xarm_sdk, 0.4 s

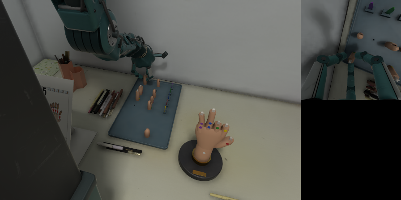R 530 -6 51, 25 -3 -97, -94 21 -25, 25, tips 0 -21 152, 18 10 153, -18 10 152. Base. Camera -163 -214 553, 72 19 -67, 28 -96 3
arm.set_servo_cartesian([530.4, -6.4, 50.7, -165.4, 1.7, -102.3])
arm.set_gripper_position(143)
arm.move_thumb(0.0, -21.2, 152.2)
arm.move_index(17.7, 10.2, 152.6)
arm.move_middle(-17.8, 10.3, 152.4)
base.move(0.0, 0.0, 0.0)

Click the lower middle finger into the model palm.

arm.set_servo_cartesian([530.0, -6.0, 47.2, -165.3, 1.7, -102.3])
arm.set_gripper_position(144)
arm.move_index(17.6, 10.6, 152.5)
arm.move_middle(-17.7, 10.6, 152.4)
base.move(0.1, 0.0, 0.0)
